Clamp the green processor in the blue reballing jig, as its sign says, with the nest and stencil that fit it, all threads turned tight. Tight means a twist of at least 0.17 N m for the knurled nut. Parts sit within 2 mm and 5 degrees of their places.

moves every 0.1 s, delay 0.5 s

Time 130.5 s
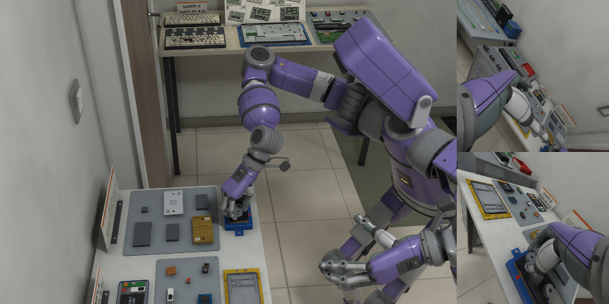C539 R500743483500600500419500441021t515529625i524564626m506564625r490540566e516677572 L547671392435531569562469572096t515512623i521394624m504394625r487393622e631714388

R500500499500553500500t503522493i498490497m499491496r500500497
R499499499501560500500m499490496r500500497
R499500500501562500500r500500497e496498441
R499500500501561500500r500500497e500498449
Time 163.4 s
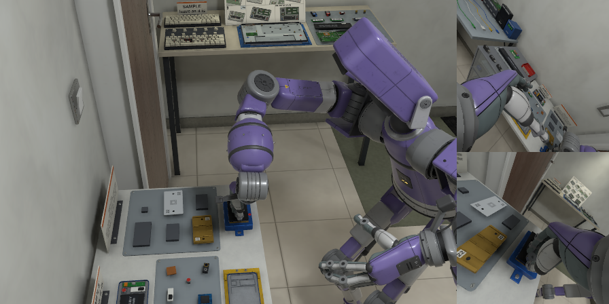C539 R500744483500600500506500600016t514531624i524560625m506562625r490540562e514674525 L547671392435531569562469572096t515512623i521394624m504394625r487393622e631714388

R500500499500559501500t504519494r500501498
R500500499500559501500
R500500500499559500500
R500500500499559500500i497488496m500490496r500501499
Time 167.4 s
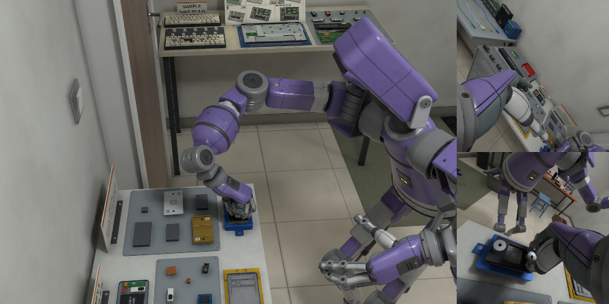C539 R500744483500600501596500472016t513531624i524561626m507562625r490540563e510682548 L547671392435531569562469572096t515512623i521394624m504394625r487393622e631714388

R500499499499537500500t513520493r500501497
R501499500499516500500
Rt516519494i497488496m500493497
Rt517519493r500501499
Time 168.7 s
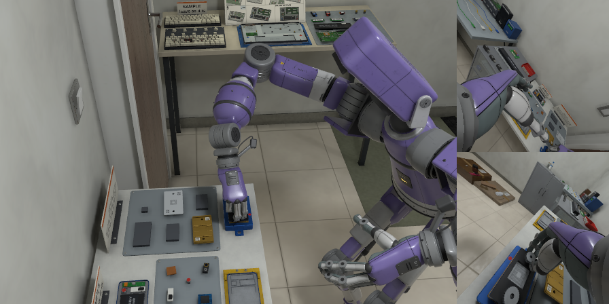C539 R500744483500600499519499402015t506531623i525562625m505559625r490541557e517676573 L547671392435531569562469572096t515512623i521394624m504394625r487393622e631714388

R499490500500458500500t505493501m501509501r500499506
R500493499500453499500t503497500r500500505
R500496499500453500500t502499500
R500499499500456500500
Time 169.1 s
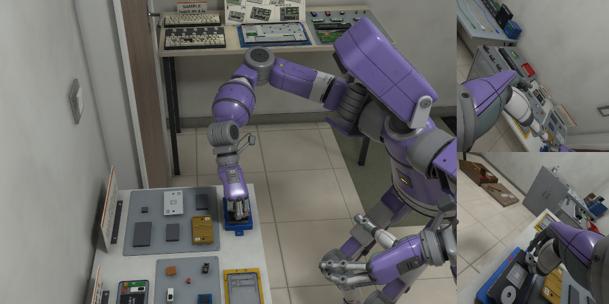C539 R500741483500600500534500406026t509526623i525568625m506566624r490541558e515679572 L547671392435531569562469572096t515512623i521394624m504394625r487393622e631714388

R500499500501465500500
R500500500501478500500r500500501
R500500500501489500500
R500501500500496500500
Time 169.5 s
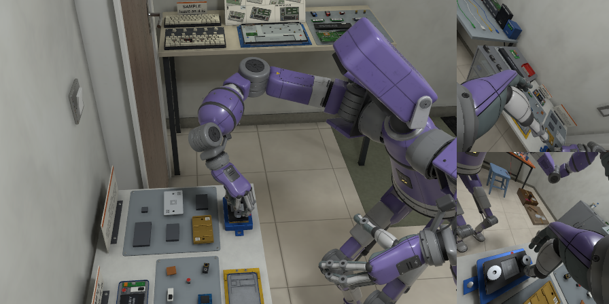C539 R500738483500600499584500445040t514520624i524575625m507574625r490540565e511682558 L547671392435531569562469572096t515512623i521394624m504394625r487393622e631714388

hold
hold
hold
Rt500498501i499503501m500498499
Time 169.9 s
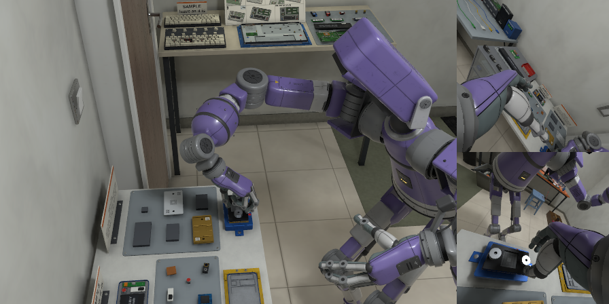C539 R500738483500600500598500479041t515519624i524575625m507574625r490540566e510683547 L547671392435531569562469572096t515512623i521394624m504394625r487393622e631714388

Rt500490502i497512502m499485490
Rt500479501i495522501m498475475
Rt501474498i495524498m500473460
Rt501479497i495518496m502486463
Ri496509497m501495480
Rm500498493
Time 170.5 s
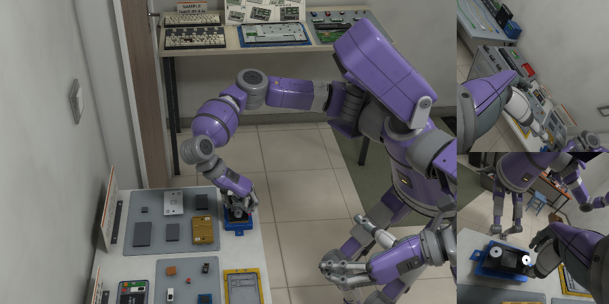C539 R500738483500600500598500480044t514516625i523580627m506569622r490540566e510683547 L547671392435531569562469572096t515512623i521394624m504394625r487393622e631714388

Rm500500496
Rt500506501i500498500
R500500500498500501500t500512502i500493502
R500500501496500501500t500514501i500488502m500500499
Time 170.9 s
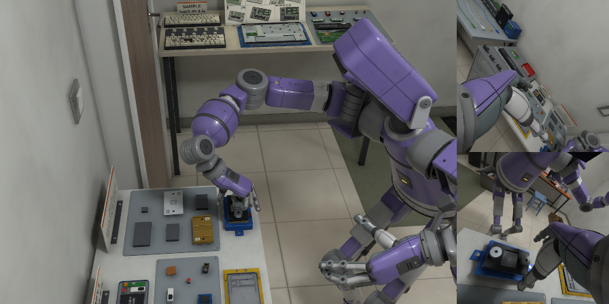C539 R500738483500600500598500480071t515489623i516605624m506544579r490540566e510683547 L547671392435531569562469572096t515512623i521394624m504394625r487393622e631714388

R500499502491500501500t500512500i500485501
R501500503486500502500t500510500i500488500e503502527
R501501504482501503500t500511500i500490500
R501501504481501503500t500514500i500489500
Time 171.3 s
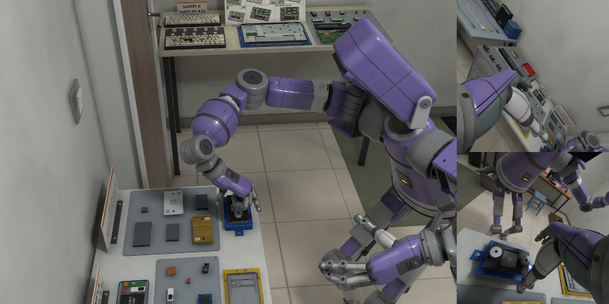C539 R500738483500600499598500480065t515494624i515603624m506544575r490540566e510683548 L547671392435531569562469572096t515512623i521394624m504394625r487393622e631714388

R500501504481500502500t500512500i500489500
R500501503481500502500t500510500i500489500
R500501503481501503500t500501499i500496499
R501502503481501503500t500498500i500499500
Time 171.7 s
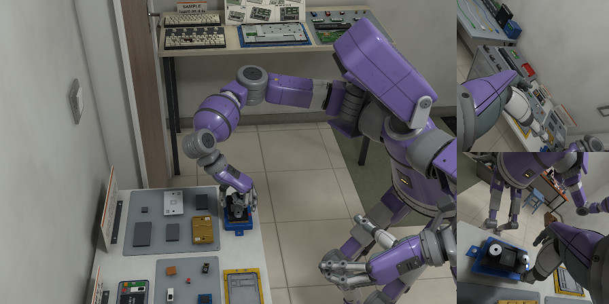C539 R500738483497598481598499479041t515509625i515586626m506544574r490540566e511684557 L547671392435531569562469572096t515512623i521394624m504394625r487393622e631714388

R501503503481500503500t500502500i500497500
R501505503482500503500t500507499i500492499m500500499r500500499
R501508502486500502500t500501500i500499500m500500501r500501500
R500510501490500502500t500502500i500498500m500500501r500501500
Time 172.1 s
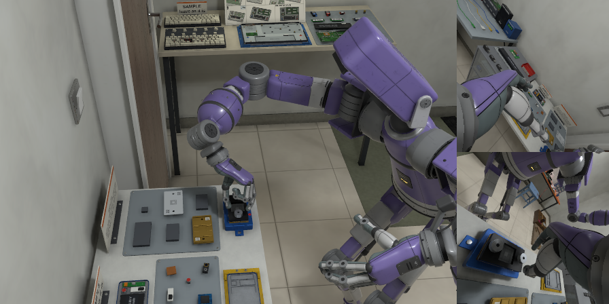C539 R500738484493589454598497479023t515521625i515573625m506544574r490540566e514689570 L547671392435531569562469572096t515512623i521394624m504394625r487393622e631714388

R500511500494500501500t500499500i500502500r500500501
R500511500r500499500
R500510500
R500507500
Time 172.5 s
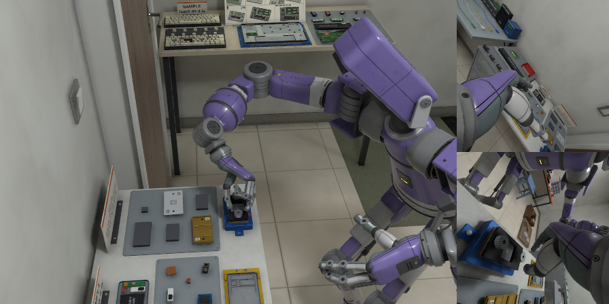C539 R500739484489574434598496479018t515524624i515569625m506544574r490540566e518694580 L547671392435531569562469572096t515512623i521394624m504394625r487393622e631714388

R500504501
hold
R500500500
hold
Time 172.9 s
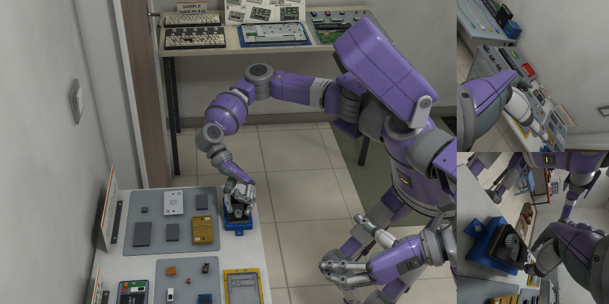C539 R500744484489570430598496480019t515523624i516571625m506544575r490540566e518697581 L547671392435531569562469572096t515512623i521394624m504394625r487393622e631714388

Rt500500501
hold
hold
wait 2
Rt500506499i499497500
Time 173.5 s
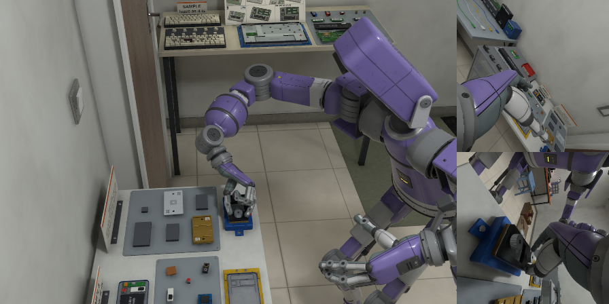C539 R500745484489571430598496480020t515523625i516571625m506544575r490540566e518697581 L547671392435531569562469572096t515512623i521394624m504394625r487393622e631714388

hold
Rt500506500i500497501
Rt500504500i500496500
Rt500501500i500495500
Rt500498500i500494500
hold
Rt501510497i502491497m500500499r500500499
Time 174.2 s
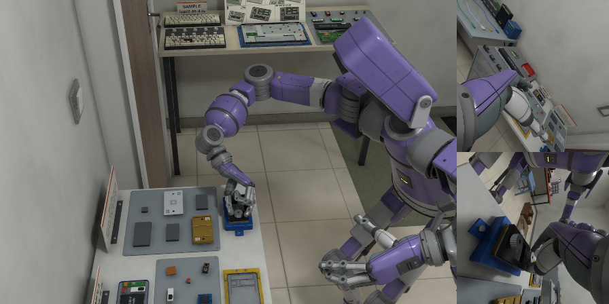C539 R500745484489571430598496480013t515528624i515569625m506544575r490540566e518697581 L547671392435531569562469572096t515512623i521394624m504394625r487393622e631714388

Rt502521494i503482493m500500497r500500497
Rt501518495i502485494
R500500500t502519494i503482494m500500497r500500497
Rt502521493i503480492m500500497r500500497
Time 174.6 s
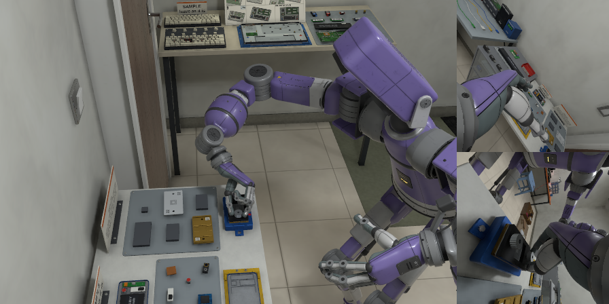C539 R500745484489571430598496480012t515527625i515564626m506544575r490540566e518697581 L547671392435531569562469572096t515512623i521394624m504394625r487393622e631714388

Ri504479492m500500497
Rt503523492i504478492m500500497r500500497
Ri504478491m500500497r500501497
R501499501500503500500t503529489i504473488m500500497
R502499501500509500500t504532487i505470486m500500497r500501498
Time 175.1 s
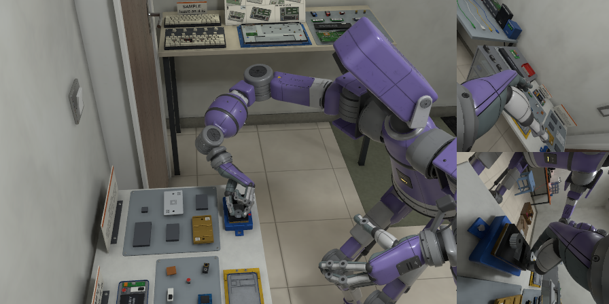C539 R500745483489571430598496480008t515531624i515563625m506544570r490540561e518697580 L547671392435531569562469572096t515512623i521394624m504394625r487393622e631714388

R503500501500515500500t505535484i506468484m500500497r500501498
R503500501500517500500m500500497
R503500501500517500500m500501498r500501499
R503499501500518500500r500501499
R502499501500516500500
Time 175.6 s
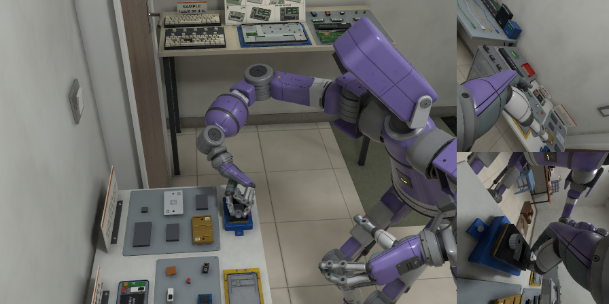C539 R500745483484571431597496474008t515531624i517562625m507544566r490541558e519697582 L547671392435531569562469572096t515512623i521394624m504394625r487393622e631714388

Rt510536483i506470486
Rt509535484i505472487r500501500
R500499500500501500500
Rt509536483i505470485
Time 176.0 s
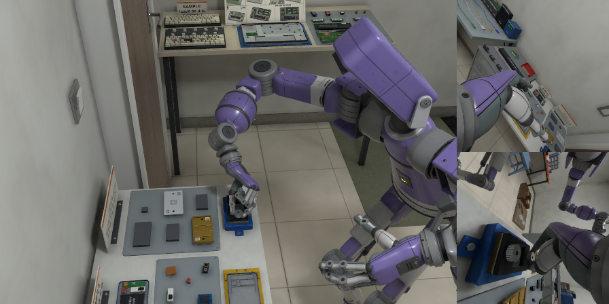C539 R500745483468571437587496451008t511530624i516561624m507545563r490542556e523696589 L547671392435531569562469572096t515512623i521394624m504394625r487393622e631714388

Rt509536483
R501500501500503500500
R502500500500509500500
R502500500500515500500e505493507
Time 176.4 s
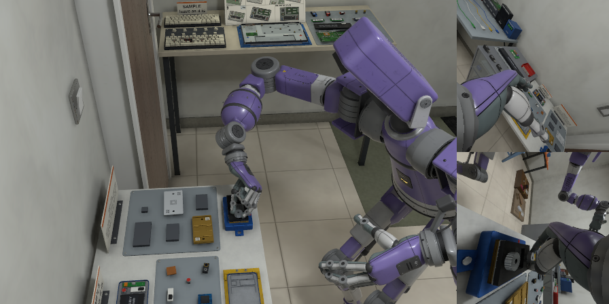C539 R500745484464571439583496445008t513530624i517562625m507545563r490543556e524696590 L547671392435531569562469572096t515512623i521394624m504394625r487393622e631714388

R502500500500517500500
R502499500500515501500t511537482i504471486
R501499500
R500499500500503500500
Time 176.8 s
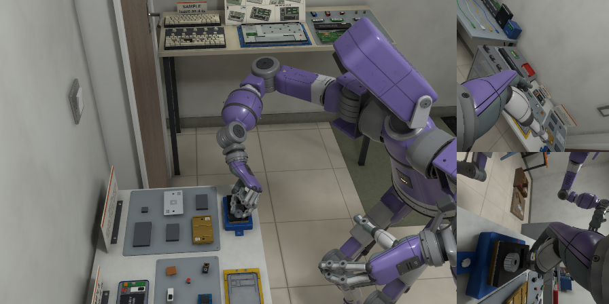C539 R501745484460571442580496440008t512530624i517561624m507545563r490543556e525695591 L547671392435531569562469572096t515512623i521394624m504394625r487393622e631714388

Rt512537482i504472487
R500499501
hold
hold
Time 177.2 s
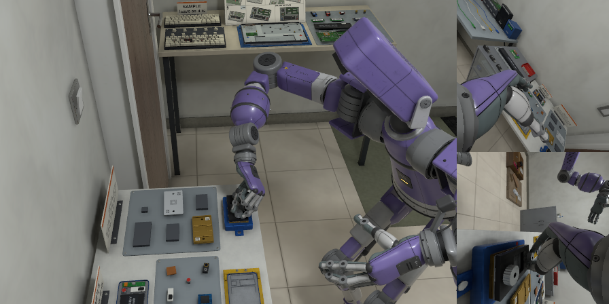C539 R501745483450571450568496427008t512530624i517561624m507545563r490543556e526693593 L547671392435531569562469572096t515512623i521394624m504394625r487393622e631714388

R501500501500506500500t513537482
R501500500500513500500
R502500499500517500500
R502500499500517500500
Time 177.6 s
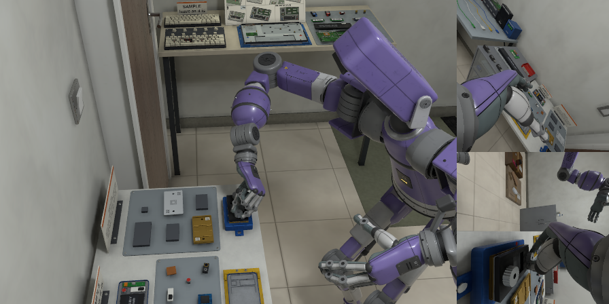C539 R501745483450571450568496426008t512530624i517561624m507545563r490543556e526693593 L547671392435531569562469572096t515512623i521394624m504394625r487393622e631714388

R501499499500512500500
R501499500t514538481
hold
hold
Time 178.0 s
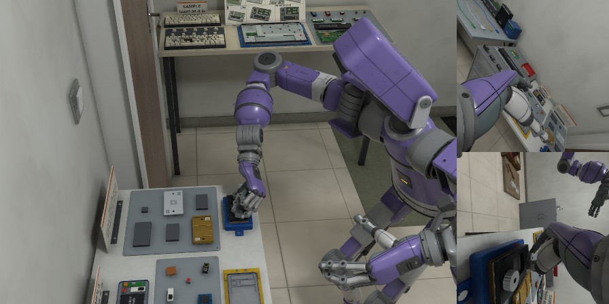C539 R501745483444571458557496418008t513530624i517561624m507545563r490543556e526692593 L547671392435531569562469572096t515512623i521394624m504394625r487393622e631714388

Rt509524491i502483494
R500500500500499500500t501504499i500497499
R499500501500495500500t500499500i500501500
R498500502500491500500t500499500i500502500
